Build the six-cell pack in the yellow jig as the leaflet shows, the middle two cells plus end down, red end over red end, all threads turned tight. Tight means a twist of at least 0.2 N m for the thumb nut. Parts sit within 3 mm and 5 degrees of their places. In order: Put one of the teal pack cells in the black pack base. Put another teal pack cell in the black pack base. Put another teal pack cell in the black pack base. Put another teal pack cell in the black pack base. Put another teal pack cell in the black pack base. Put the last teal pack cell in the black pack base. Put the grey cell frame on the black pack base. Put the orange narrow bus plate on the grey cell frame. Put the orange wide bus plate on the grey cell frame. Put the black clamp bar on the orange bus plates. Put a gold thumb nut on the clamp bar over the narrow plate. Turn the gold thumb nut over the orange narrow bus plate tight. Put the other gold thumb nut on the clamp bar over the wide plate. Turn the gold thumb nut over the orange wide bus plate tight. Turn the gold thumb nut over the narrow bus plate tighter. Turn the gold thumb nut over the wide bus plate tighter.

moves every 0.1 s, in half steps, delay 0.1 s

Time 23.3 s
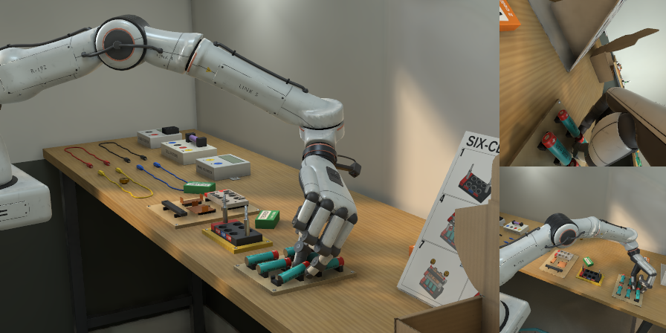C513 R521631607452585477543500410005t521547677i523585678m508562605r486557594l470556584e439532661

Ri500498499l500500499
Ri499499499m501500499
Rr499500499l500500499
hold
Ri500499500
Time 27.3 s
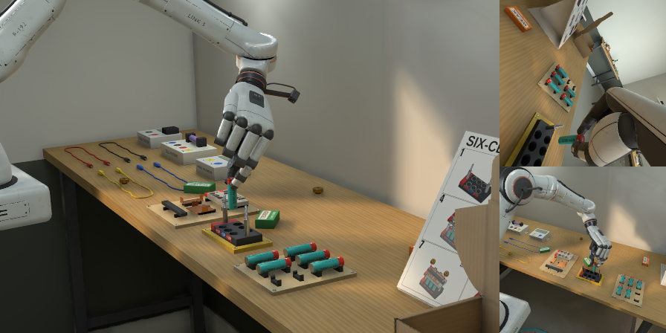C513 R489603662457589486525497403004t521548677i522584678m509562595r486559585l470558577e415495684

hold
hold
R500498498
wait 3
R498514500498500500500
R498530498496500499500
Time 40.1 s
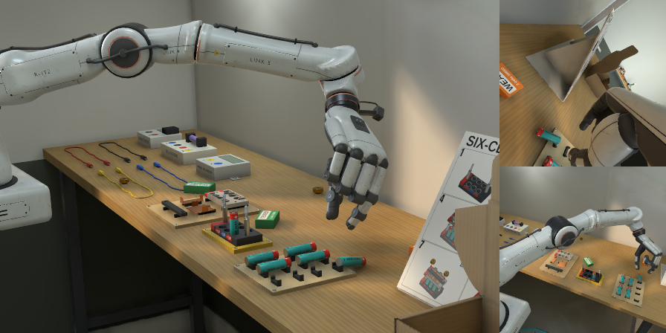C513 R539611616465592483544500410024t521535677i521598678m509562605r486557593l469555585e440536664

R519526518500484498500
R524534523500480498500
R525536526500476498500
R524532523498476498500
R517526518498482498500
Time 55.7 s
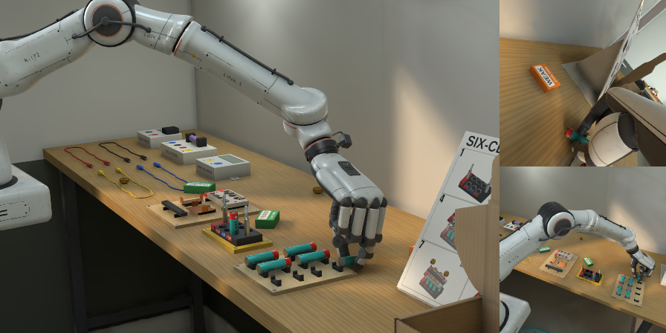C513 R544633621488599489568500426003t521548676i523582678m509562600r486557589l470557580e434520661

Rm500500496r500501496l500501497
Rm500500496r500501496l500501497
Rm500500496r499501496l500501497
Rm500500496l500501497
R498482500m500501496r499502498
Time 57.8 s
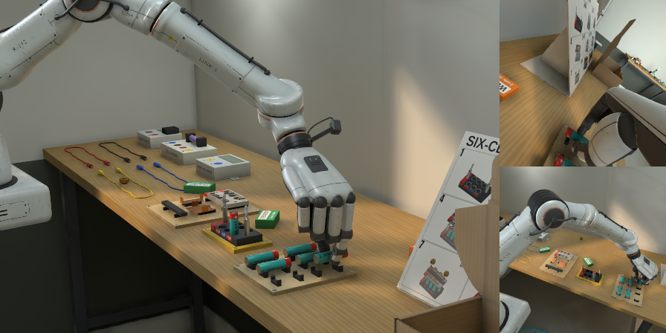C513 R532627612500600500544500410004t521548676i522583678m509564589r486561580l469559572e426508657

R496516497
R496514499
R498506502
hold
hold
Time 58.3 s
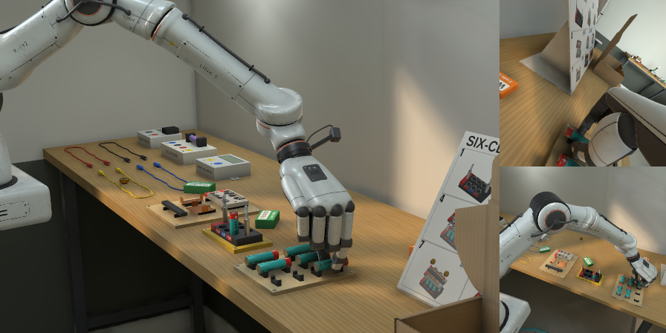C513 R532631611501600500543500410004t521548676i522583678m509564589r486561580l469559572e427510657

hold
Rt502512497i502490497
R500496502t501509498i501492498
Rt500503499i500497499
Rt500499500i499500500
Rt500498500i500501500
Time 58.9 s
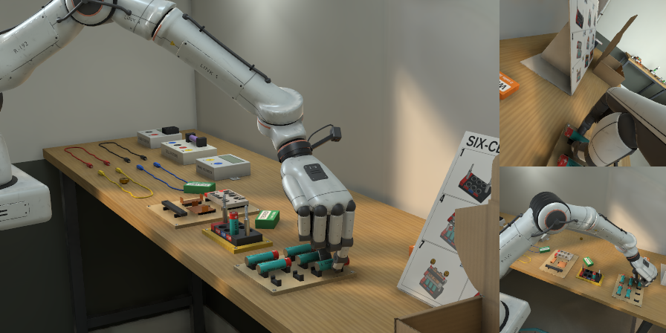C513 R533631612501600500543500410005t522547676i522583678m509564589r486561580l469559572e428510657

Rt500498500i500502500
Rt500498500i500502500
Rt500495500i499507500m500499502r500499502l500499502
Rt500489500i499512500m500500503r500500505
Ri499512500m500498510r500497508l501497507
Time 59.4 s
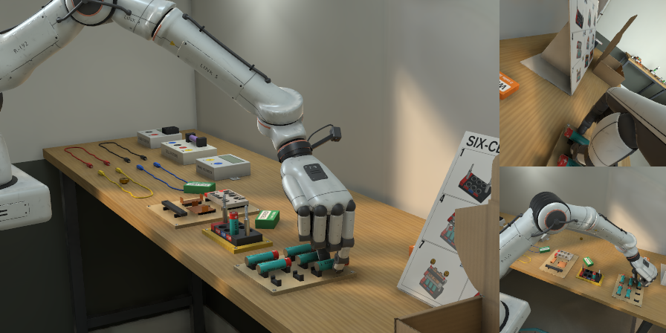C513 R533631612501600500543500410013t521542676i522589678m509564590r486561581l469558573e428510657

Rm500499506r500499504l501498505
Rm499499509r500496506
Rm499500508r500497505l500500502
Rt500498501l500500502
Rt500497501r500500503l501500502
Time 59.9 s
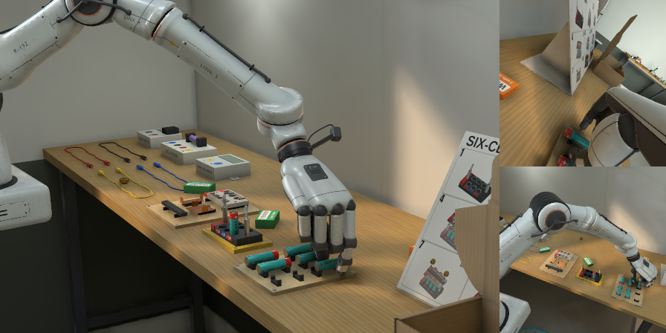C513 R533631612501600500543500410023t521536676i521600678m509562603r486556591l469556580e428510657

R498494502r500501502l501500502
R496486501m500500501r500501502l501500502
R498476502500500502500t500497500l500500503
R505472505494500509500
R512476509487498516500t500500499
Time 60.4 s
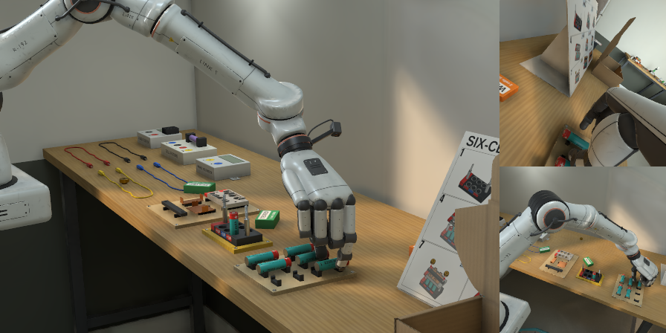C513 R533627612500600500543500410026t521533677i521600678m509561605r486557594l469556583e427509657

R518484512483498525500t500501500
R521488515482498529500
R523492515484500529500t500501500
R522494513488500528500
R516496510493500523500
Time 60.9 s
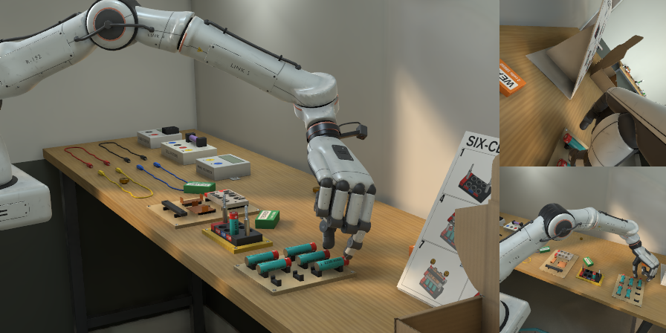C513 R537624614477596485544497410025t521534677i521600678m509561605r486557594l469556584e435522662

R511498508496502518500
hold
hold
hold
hold
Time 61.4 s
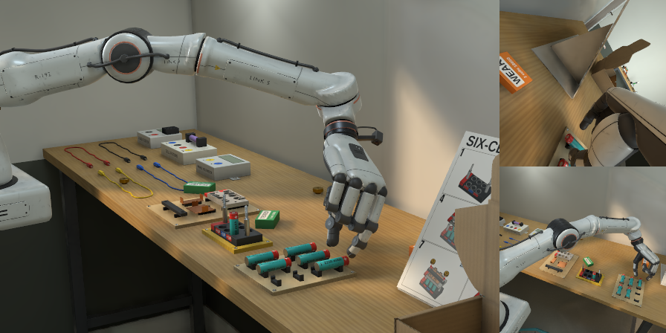C513 R539624615467593484544500410025t521534676i521600678m509561605r486557594l469556584e441538663

R499508496500498500500
R500516492t500502500i500496499
R499524494t500508500i500490499
R498524498t500511500i500488500
R498522502t500511500i501489500
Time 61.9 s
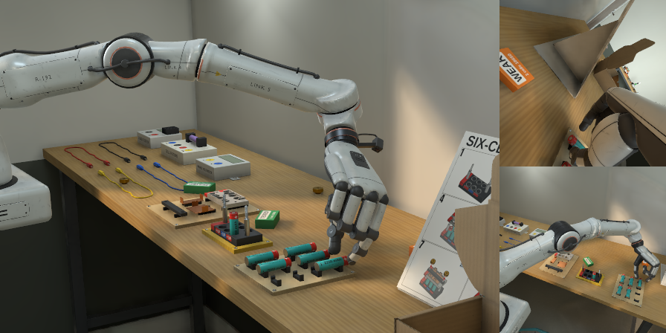C513 R539628614467593484544500410017t521539676i522593678m509561605r486557594l469556584e441541663

R498518502t500501500i500499500r500500499
R495510503t500500499i500500499m500500499r500500498l501500499
R495504505t500501500i500499500m500500498
Rm500500497r500501498l501500498
hold
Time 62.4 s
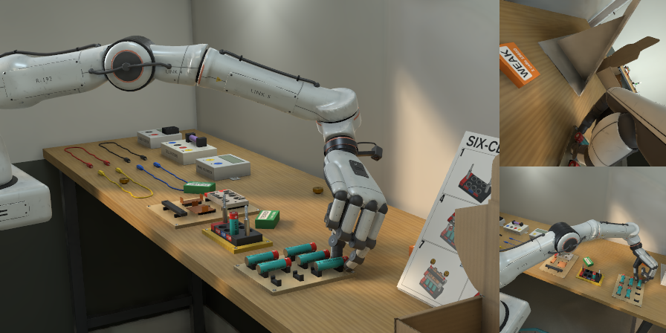C513 R539631615467593483544500410009t522544676i522587678m509562604r486557593l470556583e442542663

hold
Rr500500499
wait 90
R496496499
hold
hold
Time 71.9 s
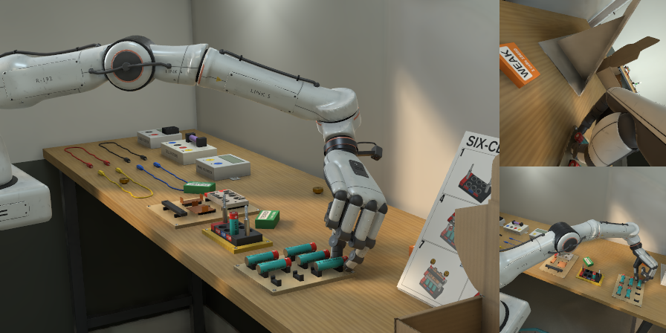C513 R539631615467593483544500410007t522545677i522586678m509562602r486557591l470556582e442542663

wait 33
Ri499501500m500500502r500500501l500500501
R500496502t499500500i499502500m500500503r500500503l500500502
R501496504
R501496504l500499502
hold
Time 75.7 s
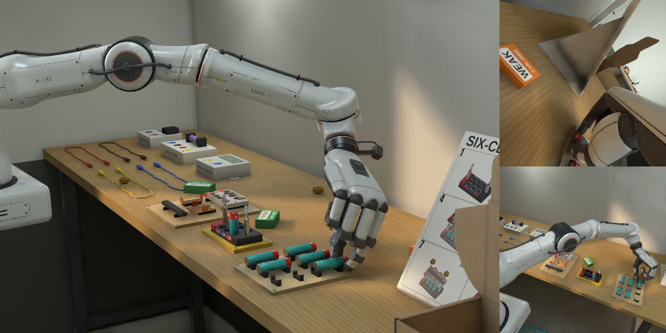C513 R539631615467593483544500410008t521545677i522588678m509562605r486557594l470556584e442542663

hold
Rt500502500i500499500
Rt500506500i500495500
Rt500506500
Rt500506500i501495500
Rt500502499i500498499m500500499r500500499l501501499
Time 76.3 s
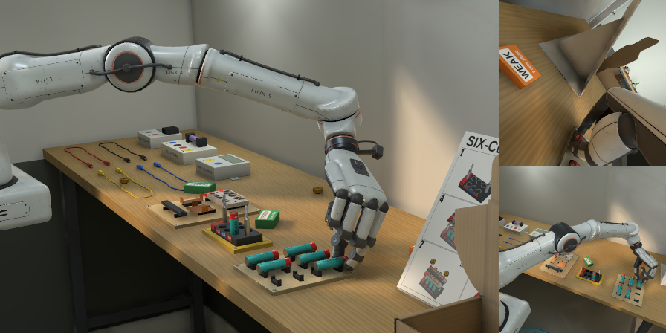C513 R540631615467593483544500410004t521548677i522585679m509562605r486557594l470555585e442543663

Rm500500498r500500498l501501498
hold
Ri500499500m500500498r500500498
hold
hold
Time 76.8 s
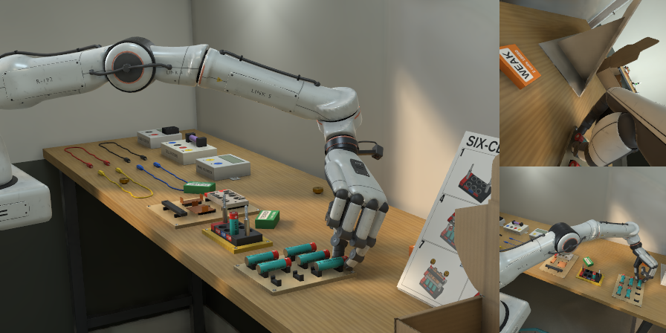C513 R540631615467593483544500410004t521548677i522585678m509562603r486557592l470556583e442543663

hold
R498484502
R498468502
R498450500
R498440500
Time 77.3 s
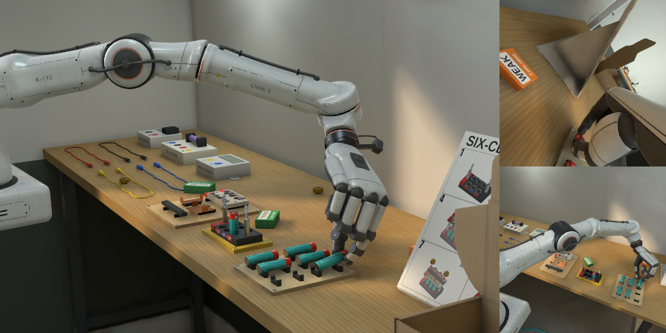C513 R540627615467593483544500410004t521548677i522585679m509562603r486557591l470556583e441541663

R498434502
R496436501
R496452501
R496468499
R496484501
